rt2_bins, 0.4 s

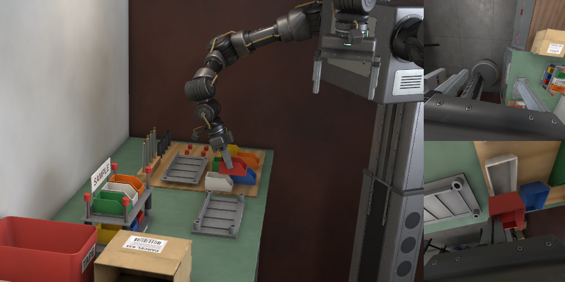R 371 -285 116, -35 21 -91, -51 -86 0, 2. L 401 370 546, 0 0 -100, 76 -65 0, 110. Base. Camera 1140 1410 840, -36 -87 -33, -93 37 4

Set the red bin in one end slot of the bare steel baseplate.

0 172 191 121 128 128 128 255 128 128 128 128 128 128 0 128 128 128
